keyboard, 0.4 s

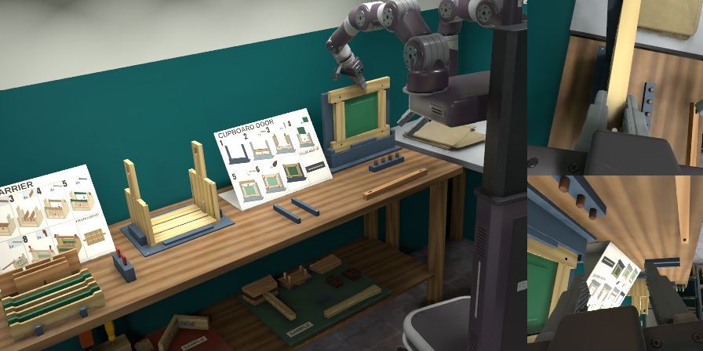R 490 646 1927, -74 67 -5, 25 21 -94, 66. L 352 510 2111, 45 84 30, 54 1 -84, 20. Base. Camera 832, -4 38 92, 100 9 0

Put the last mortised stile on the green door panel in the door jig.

L> d1 f8 x19
